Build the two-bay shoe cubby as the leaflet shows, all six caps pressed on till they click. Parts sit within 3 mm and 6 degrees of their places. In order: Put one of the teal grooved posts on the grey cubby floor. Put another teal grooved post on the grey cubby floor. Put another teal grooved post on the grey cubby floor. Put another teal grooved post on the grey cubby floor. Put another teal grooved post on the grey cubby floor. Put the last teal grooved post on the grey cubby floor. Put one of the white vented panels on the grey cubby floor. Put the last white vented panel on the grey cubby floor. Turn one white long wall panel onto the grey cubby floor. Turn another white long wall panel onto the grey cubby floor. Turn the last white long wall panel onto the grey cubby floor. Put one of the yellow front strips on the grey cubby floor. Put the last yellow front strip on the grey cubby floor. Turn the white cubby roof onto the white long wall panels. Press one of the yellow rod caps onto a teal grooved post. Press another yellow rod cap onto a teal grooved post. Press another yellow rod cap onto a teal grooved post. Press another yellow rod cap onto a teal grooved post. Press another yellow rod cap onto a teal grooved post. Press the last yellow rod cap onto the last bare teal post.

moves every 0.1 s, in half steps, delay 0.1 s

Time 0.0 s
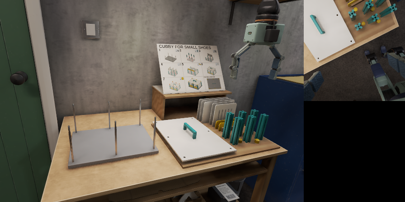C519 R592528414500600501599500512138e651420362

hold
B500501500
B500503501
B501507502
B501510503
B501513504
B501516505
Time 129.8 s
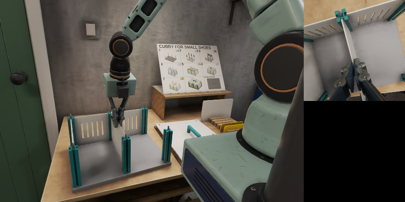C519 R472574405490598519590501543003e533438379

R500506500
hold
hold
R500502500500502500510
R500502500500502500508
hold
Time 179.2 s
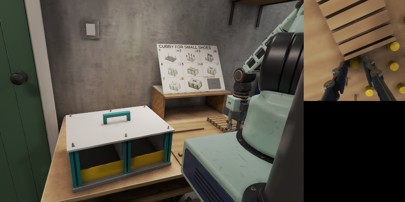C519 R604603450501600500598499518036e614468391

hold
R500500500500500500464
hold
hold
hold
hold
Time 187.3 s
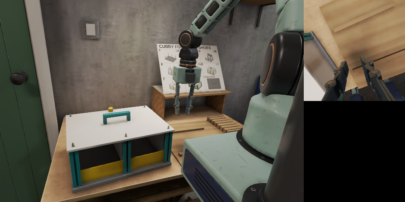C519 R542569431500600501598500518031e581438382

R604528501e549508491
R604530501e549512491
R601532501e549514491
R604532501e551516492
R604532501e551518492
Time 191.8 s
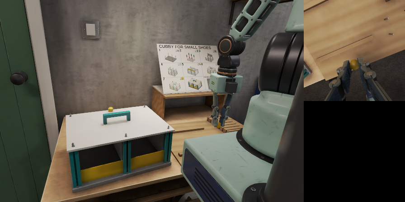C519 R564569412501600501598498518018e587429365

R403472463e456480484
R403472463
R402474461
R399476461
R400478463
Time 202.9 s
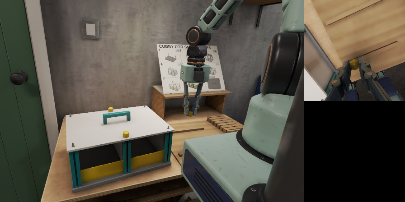C519 R537563423501600501598499518018e578433376

R394480493
R393482492
R393484492
R394484490
R394484490e450518525
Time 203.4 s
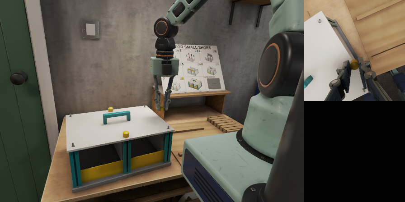C519 R508559421501600500598499518018e563435381

R393486492
R394488493
R392490490
R394492490
R393494492e437534520
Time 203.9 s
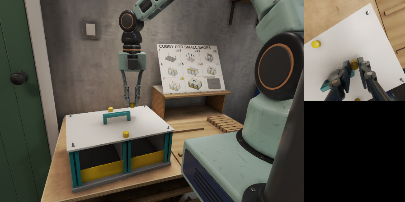C519 R478555419501600500598499518018e546441387

R394496490
R393498492
R393500492
R394504493
R393508492e423556500
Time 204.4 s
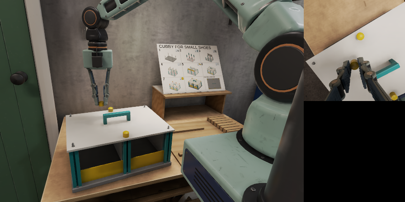C519 R446555416501600500598499518018e525454390

R397514491e423562498
R404518493
R424518495
R446514497
R473508499
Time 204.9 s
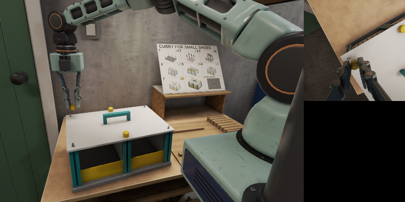C519 R425559415501600500598499518019e506470388

hold
hold
hold
R498510504
R497520505
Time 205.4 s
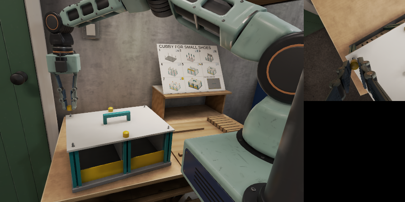C519 R425560415500600501598500518018e506470388

R498524504
R498520501501500502500
R500520500
R502520499
R500522500
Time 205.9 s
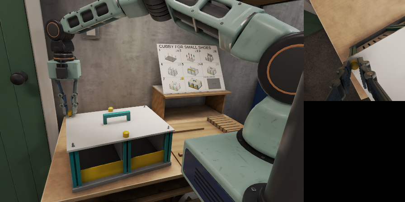C519 R425566415500600501598500518018e505473388

R500520500
R500520500
R500518500
R500506500
R500494500
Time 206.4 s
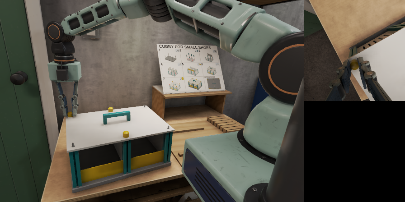C519 R425566415499600501598500518018e505473388

R500492500
hold
hold
R500492500500500500517
hold
hold
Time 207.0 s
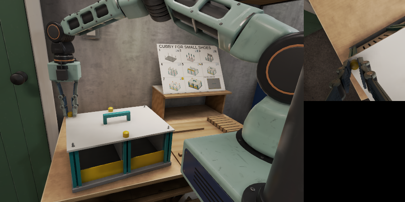C519 R424565416500600501598500518024e505472388

R500502500
hold
hold
R503488500
R506466501
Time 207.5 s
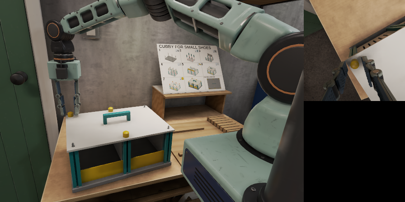C519 R425565415500600501598500518036e505472388

R532456505e536464509
R570468510498502501500
R598484516
R609492517500502500500
R608498516499504498500
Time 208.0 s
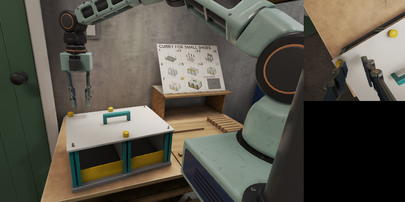C519 R444557418499600502599501516036e522457391

R608502516e580456507
R609504517499504498500e578462504
R608504518499504498500e574464496
R608504518499504498500e572466493
R606506517499504498500e568470491
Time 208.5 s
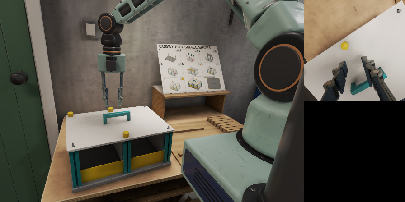C519 R474558423499600501599501513036e544445391

R608510516499504498500e565474488
R609510517499504498500e562478488
R605510518499504498500e558480486
R605510518499506498500e557484485
R609512517500506497500e557486485
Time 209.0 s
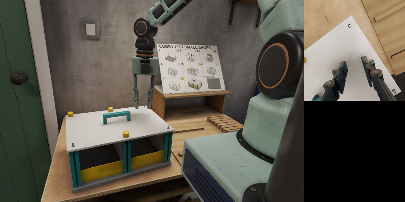C519 R500561427499600501600501509036e561439387

R609514517500504497500
R606516517499504498500
R606516517499506498500
R608516518500506500500
R608516518500504500500e554502487
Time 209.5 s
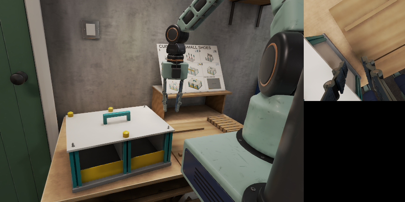C519 R530565431500600500600500504036e576437383

R608518518500504500500e554506490
R606520517500506497500e551508492
R603522517500506497500
R605522518500504500500
R606524517500504500500
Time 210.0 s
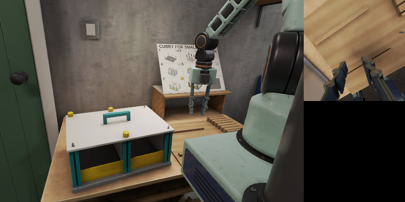C519 R559570436500600500600500500036e591440381

R606526517502506499500
R605528518e550526498
R605530518500504497500e553532498
R603532517499504498500
R602532515500504500500
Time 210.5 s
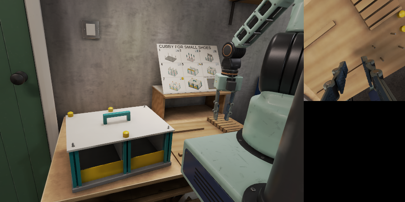C519 R588578440500600500600500496036e605447380

R602536518502504499500
R599540517
R596542517502502499500
R594544514e548552502
R578542511502502499500e541548503
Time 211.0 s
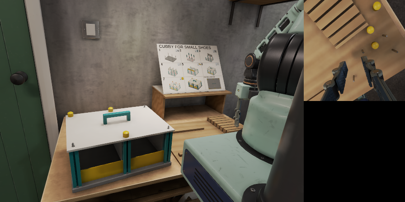C519 R618589445500600500600500493036e618460381

R559536509e527538504
R536522507502502499500e514524504
R515508503e506510501
hold
R498500501
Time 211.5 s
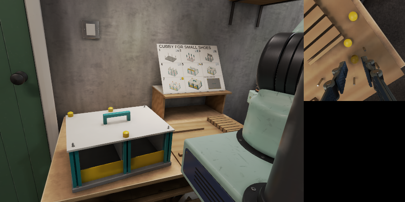C519 R626595446500600500600500492036e622466381

hold
R500500500
R500502500
R500516500
R500530500
R500536500
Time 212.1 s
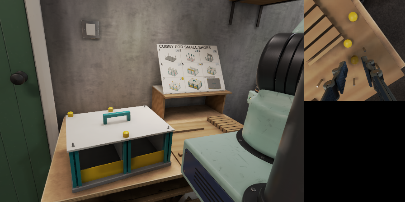C519 R626598446500600500600500492036e622468382

R500532500
R500520500
hold
hold
R500500500499500498464
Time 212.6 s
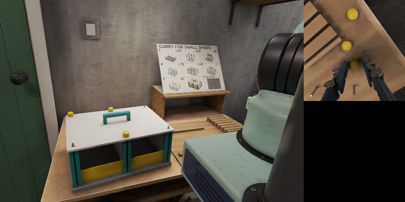C519 R626603446500600500600500492036e623471384

hold
hold
hold
hold
hold
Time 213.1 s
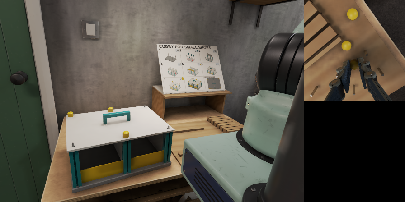C519 R627603446501600500600499492018e622471384

R500496500
R500474500
R496450498
R478434489
R455430480e480438470
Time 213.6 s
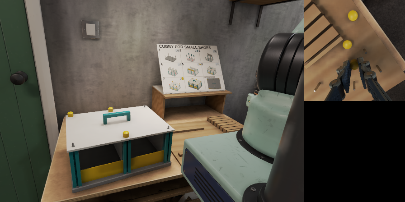C519 R625593445501600500600499492018e620464381

R431440469
R416454460
R406462457
R407464455
R405466456e456452481
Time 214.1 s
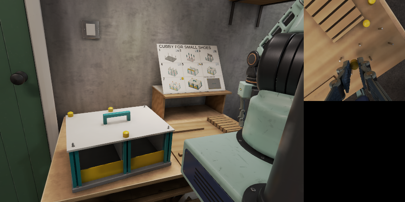C519 R602580435502600501600498492018e608446376

R408468456
R406470457
R406472457
R404472457
R404472454e454466481
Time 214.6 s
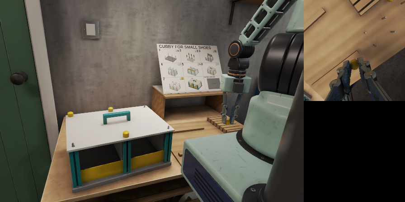C519 R579573425501600501600499491018e593434371

R405474456
R406476457
R406476457
R405476456
R405478456
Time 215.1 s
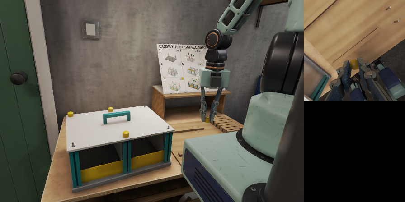C519 R550565411501600501600499491018e579426365

R402478456e462488485
R402480456e464490488
R405482456e462492492
R402482456e462494495
R402482456e463496499
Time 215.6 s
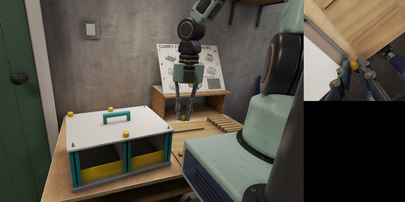C519 R524559399501600501600499491018e567424362

R402484456e463500505
R402486456e462504510
R401490454e460506514
R401490454e455510518
R404492457e452512521
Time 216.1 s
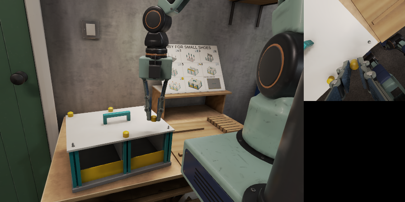C519 R499556388501600500600499491018e555425364

R402494456e449516523
R404498454e444520523
R401500454e440524521
R401502454e434528517
R402506456e430530515
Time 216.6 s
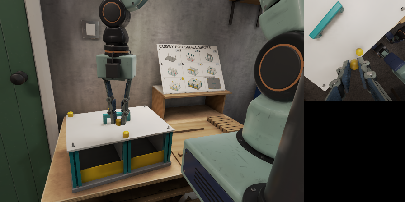C519 R473555376501600500600499491018e538431370

R405512456e428534512
R413518460e431536507
R432518467e444530501
R451514478e462522500
R476508489e482510499
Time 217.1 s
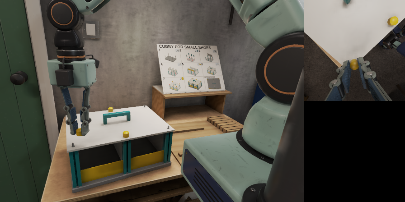C519 R449559365501600500600499491018e521440372

Re497502500
hold
hold
R498510501501500502500
R497520503
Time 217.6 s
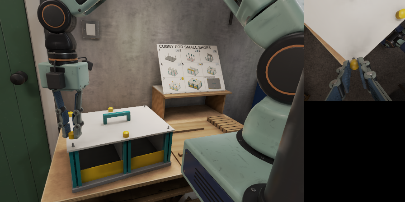C519 R448560365499600500600501491018e520441372

R498522501
R498520501
R500520500
R500522500
R500522500
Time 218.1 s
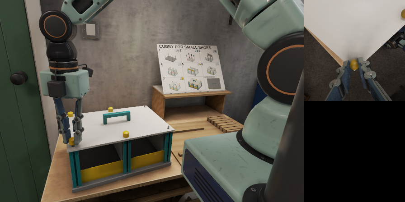C519 R448566365499600501600501491018e517443373

R500520500
R500518500
R500516500
R500506500
R500494500
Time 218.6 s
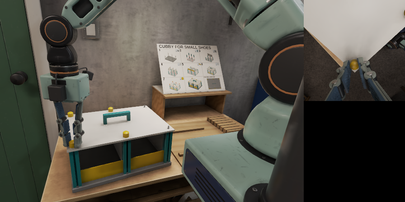C519 R448567365499600501600501491018e517443373

R500492500
hold
hold
R500492500500500500517
hold
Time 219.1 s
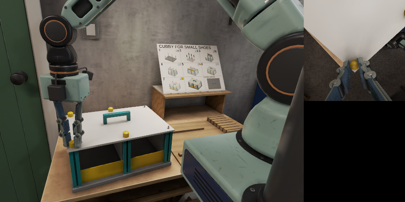C519 R447566365499600501600501491020e517443373

hold
hold
hold
hold
R503486500
R504462502e521486501
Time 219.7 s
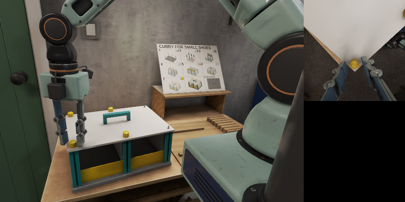C519 R448565365499600501600501491035e518442372

R526452513500498500500
R559462532500496500500
R585476544499494498500
R594486550499494498500
R596496551500492500500e576470498
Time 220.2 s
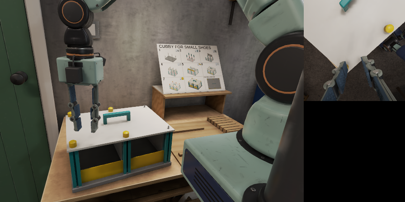C519 R462556373499600501600501495035e535433371

R596500548499492498500e571476499
R597502550499492498500e567480494
R594504553499492498500e564484490
R596506551500490497500e561486489
R596508551502490499500e556488490
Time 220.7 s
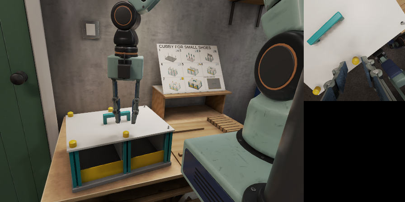C519 R491556388499600500600501504035e554427369

R594508550502490499500
R596510551499490498500
R596512551499488498500
R596512551502488499500
R594512550502490499500e550504501
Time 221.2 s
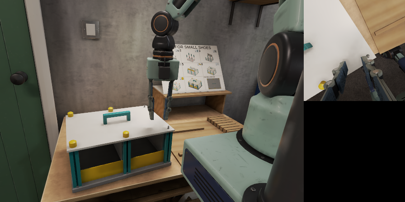C519 R517559401499600500599501514035e568426367

R597514550500490497500e553510506
R596516551500488497500e550514508
R593518551502488499500e549514509
R594518550502488499500e552516510
R596520551502488499500e553520511
